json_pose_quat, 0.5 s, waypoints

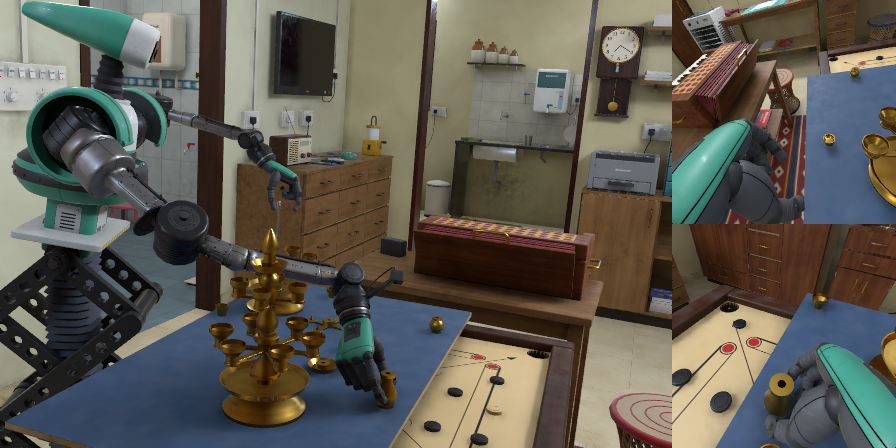R 651 -457 59, 47 -18 -86, -37 -93 -1, 21, tips 15 21 124, 15 73 125, 6 43 74, -10 41 66, -21 40 59. L 459 303 254, 0 -36 -93, -100 1 -1, 28, tips 15 -17 124, 15 -77 125, 6 -43 74, -10 -40 66, -21 -39 59. Base. Camera 458 -1562 581, 8 98 -20, 100 -7 6
{"right": {"position": [0.651, -0.457, 0.059], "rotation": [0.044, 0.949, -0.180, 0.256], "gripper": 0.021, "thumb": [0.015, 0.021, 0.124], "index": [0.015, 0.073, 0.125], "middle": [0.006, 0.043, 0.074], "ring": [-0.010, 0.041, 0.066], "little": [-0.021, 0.040, 0.059]}, "left": {"position": [0.459, 0.303, 0.254], "rotation": [0.128, 0.693, -0.697, 0.132], "gripper": 0.028, "thumb": [0.015, -0.017, 0.124], "index": [0.015, -0.077, 0.125], "middle": [0.006, -0.043, 0.074], "ring": [-0.010, -0.040, 0.066], "little": [-0.021, -0.039, 0.059]}, "base": [0.000, 0.000, 0.000]}

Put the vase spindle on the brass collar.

{"right": {"gripper": 0.003, "thumb": [0.016, 0.042, 0.120], "index": [0.018, 0.052, 0.121], "middle": [0.006, 0.043, 0.069], "ring": [-0.010, 0.041, 0.061], "little": [-0.020, 0.041, 0.055]}, "left": {"rotation": [0.127, 0.693, -0.697, 0.131], "gripper": 0.029, "thumb": [0.015, -0.016, 0.124], "index": [0.015, -0.076, 0.125], "middle": [0.006, -0.044, 0.074], "ring": [-0.010, -0.041, 0.066]}}
